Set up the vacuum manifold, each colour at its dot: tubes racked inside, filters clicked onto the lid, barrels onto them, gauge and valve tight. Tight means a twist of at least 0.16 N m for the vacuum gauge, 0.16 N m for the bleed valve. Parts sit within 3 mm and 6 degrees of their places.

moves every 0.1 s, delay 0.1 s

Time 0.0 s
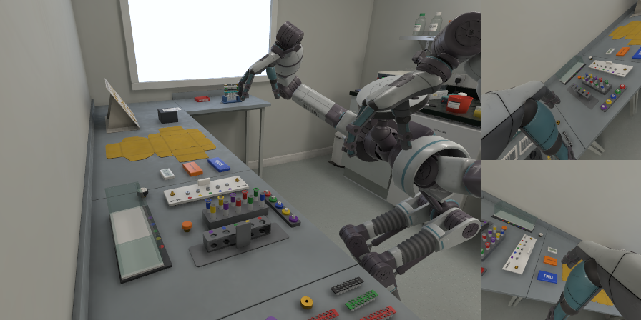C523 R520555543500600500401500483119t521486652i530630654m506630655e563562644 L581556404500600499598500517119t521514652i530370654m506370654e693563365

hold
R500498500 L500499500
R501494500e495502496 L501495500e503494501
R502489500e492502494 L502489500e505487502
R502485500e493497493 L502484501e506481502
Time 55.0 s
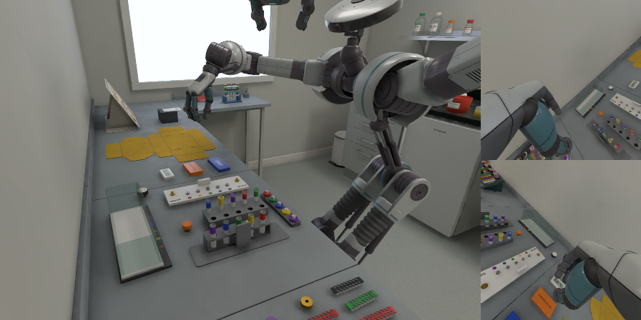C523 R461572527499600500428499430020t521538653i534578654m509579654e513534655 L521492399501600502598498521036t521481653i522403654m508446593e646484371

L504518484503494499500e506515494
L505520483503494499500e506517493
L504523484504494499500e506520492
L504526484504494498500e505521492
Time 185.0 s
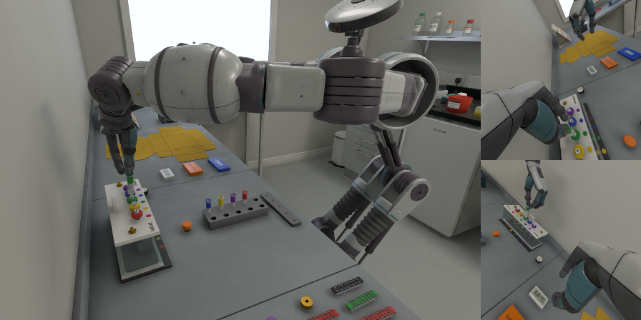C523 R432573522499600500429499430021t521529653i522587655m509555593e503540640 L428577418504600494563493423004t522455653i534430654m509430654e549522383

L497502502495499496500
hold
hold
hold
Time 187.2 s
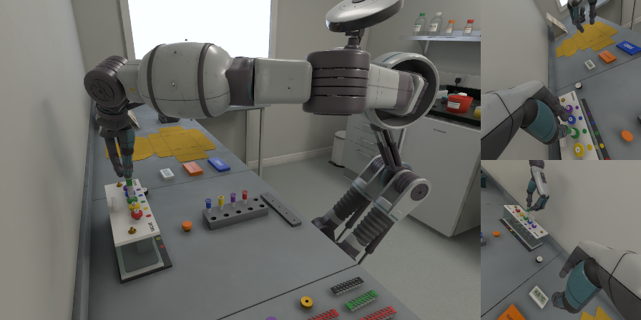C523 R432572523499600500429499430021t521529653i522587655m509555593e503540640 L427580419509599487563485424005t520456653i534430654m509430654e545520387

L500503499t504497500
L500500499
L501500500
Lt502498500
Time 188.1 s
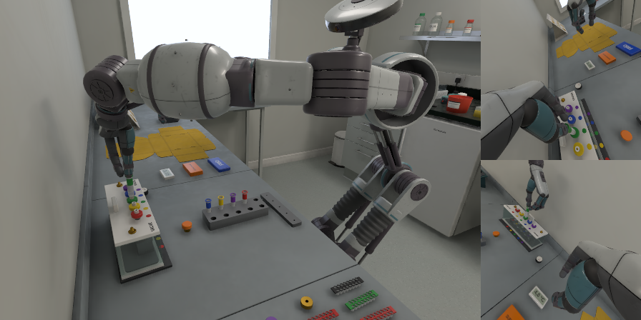C523 R432573522499600500429499430022t521529653i522587655m509555593e503540640 L427579419509599488563485424003t523454653i534430654m509430654e546520386

Rt500469501i507532501m497526550
Rt501468499i510532498m499562554
Rt500473497i507520498m500565536 Lt500500499
Ri506512497m503545513
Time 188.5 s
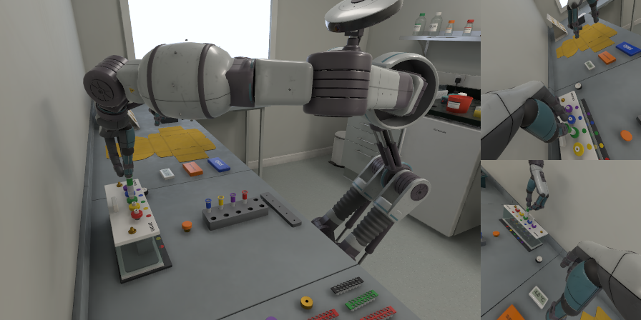C523 R432573522499600500429499430090t521497654i530622655m506594650e503540640 L427579419509599488563485424003t522453654i534430654m509430654e546520386

Rt500493498m503524501
Ri502503499 Lt499500500
hold
hold
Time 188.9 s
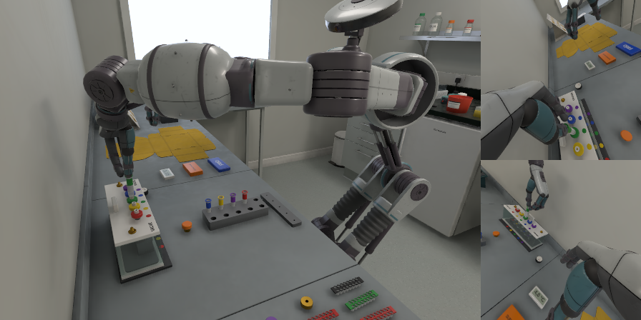C523 R432573522500600500429499430119t521487652i534630653m509629655e503540640 L427579419509599488563485424004t522454653i534430654m509430654e546520386

Lt499500500
Rt500508502i500493502m500497500 L500499500t499504500i500496500m500496500
Rt500512502i500489502m500494500 L500496500t499509500i500493500m500492500
Rt500514501i500487501m500491500 L499493500t500512500i500491500m500490500
Rt500512500i500489500m500489500 L499491500t500508500i500493500
Rt500510500i500491500m500489500 L500492500t501503500
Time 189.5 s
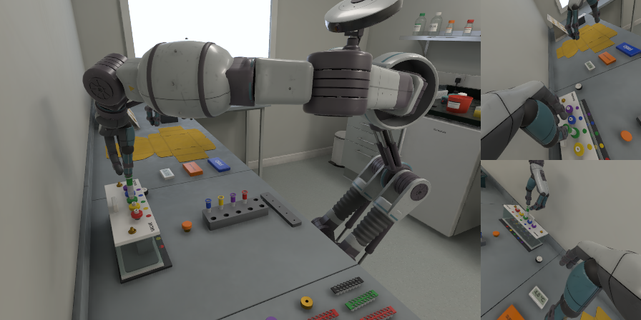C523 R431573522500600500429499430104t521498654i533619655m509624655e503540640 L427578419509599488563485424018t521461653i534424654m509423654e546520386

Rt500510500i500491500m500489500
Rt500510500i500490500m500489500
Rt500511500i500491500m500489500
Rt500510500i500491500m500489500 L504499502
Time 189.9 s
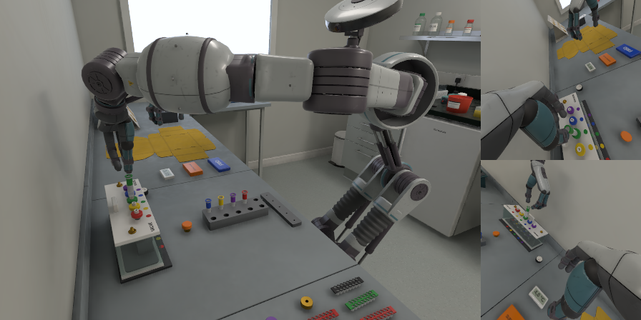C523 R432573522499600500429499430078t521510653i533607655m509610655e503540640 L427576419509599488563486424024t521464653i534420654m509419654e546519386

Rt500508500i500490500m500489500 L513496506501500500500e513495491
Rt500499500i500500499m500499500 L525498510502501501500e521496483
Rt500507499i500496499m500496499 L537507515502502502500e530500476
Rt500499500m500497500 L545516518503503502500e537506472
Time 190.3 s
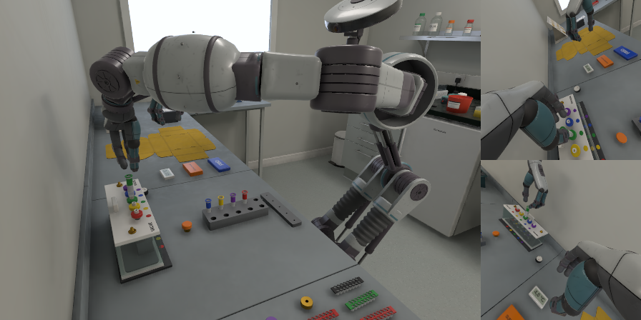C523 R431573522500600500429499430058t521520653i533597655m509598655e503540640 L432575421508599489563487423024t521464653i534420654m509419654e551518383

Rt500499500i500499500m500499500 L547520520503503501500e536509474
Rt500507499i500496500m500495499 L547520520504503501500e534509477
Rt500501500i500500501m500499500 L546521521504503501500e534510479
Rt500504500i500498500m500497500 L547520520504503501500e533511481
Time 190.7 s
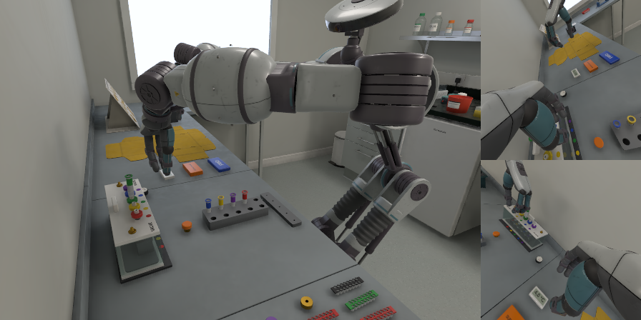C523 R432573522499600500429499430055t521521653i533596654m509597654e503540640 L451582429505600492560491420024t521464653i534420654m509419654e566520372

Rt500498500 L547520520503503501500e534512482
L547520520504503502500e533512484
Rt500498500 L547521520504503501500e531513486
Rm500501500 L547521520504503501500e530513488
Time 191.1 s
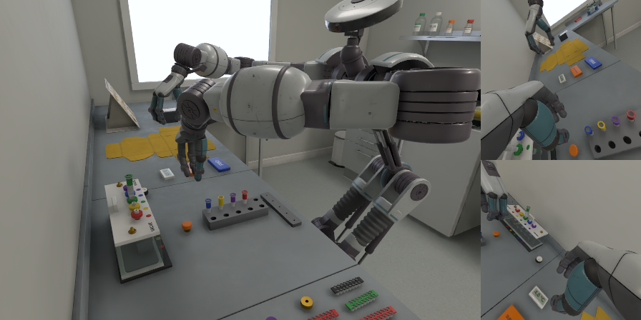C523 R432573522500600500429499430050t521523653i533594654m509594654e503540640 L471591438501600496556496417024t521464653i534420654m509419654e580525364

L547521520503503501500e530512489
L546520520503503501500e530511490
L546520520503503501500e529511491
L543520518503503501500e526511493
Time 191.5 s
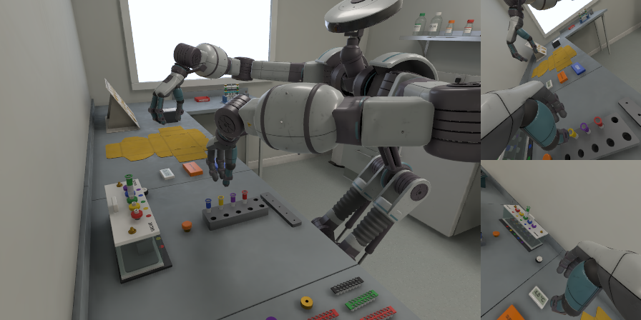C523 R431573522500600500429499430052t521522653i533594654m509595654e503540640 L490600447499600500553500415024t522464653i534420654m509419654e593530359

L534519514503502501500
L521515509
L509508505
L502503502
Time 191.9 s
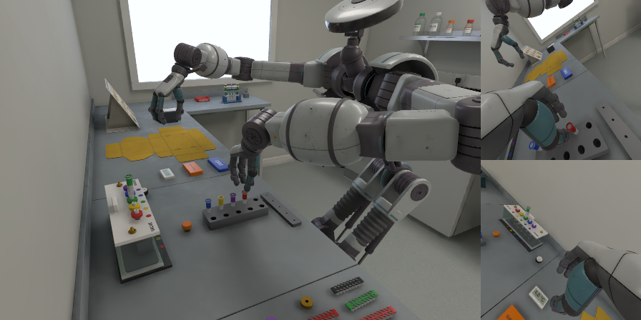C523 R432573522499600500429499430052t521522653i533594654m509595654e503540640 L505607453497600503551504414024t522464653i534420654m509419654e603534357

hold
hold
hold
hold
hold
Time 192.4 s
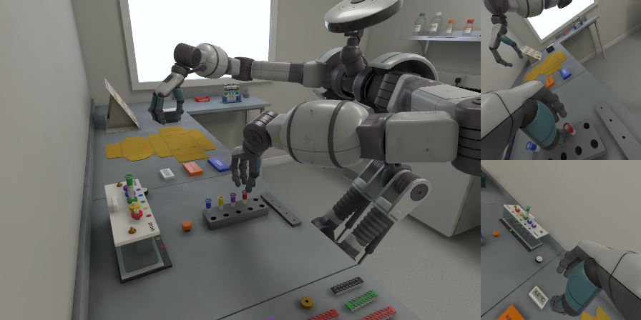C523 R432573522500600500429499430052t521522653i533594654m509595654e503540640 L505608453497600503551504414024t522464653i534420654m509419654e603534357

hold
R500499500 L500508500501501500500
L501517500
R500500500 L501521500
L501519500
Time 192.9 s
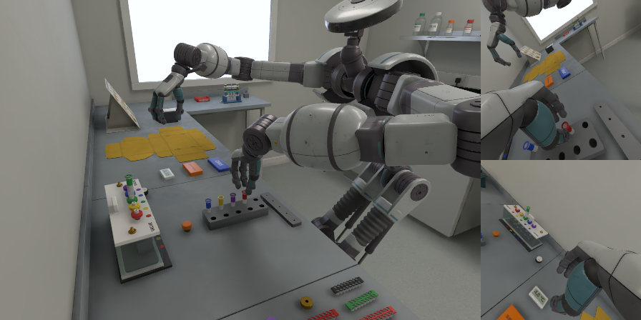C523 R432572522499600500429499430052t521522653i533594654m509595654e503540640 L505611454498600504550505413024t522464653i534420654m509419654e602535357

L500511500
L500504500
hold
hold
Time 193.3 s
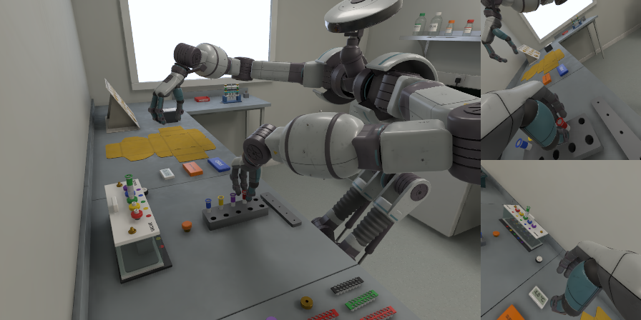C523 R432573522500600500429499430052t521522653i533594654m509595654e503540640 L505617454497600504550505413024t522464653i534420654m509419654e601537357

Lt500497500i500503500m500503500
Lt500495500i500504500m500505500
Li500504500
Lt500496500i500505500m500505500
Lt500497500i500504500m500505500
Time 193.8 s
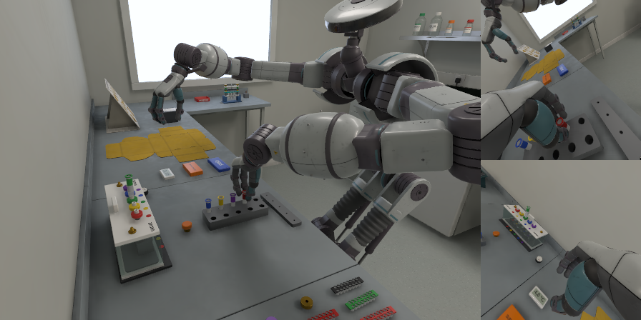C523 R432573522500600500429499430052t521522653i533594654m509595654e503540640 L505617454497600504550505413017t522460653i534423654m509424654e601537357

Lt500497500i500505500m500505500
Lt500497500i500505500m500505500
Lt500497500i500505500m500505500
Lt500501500i500501500m500501500
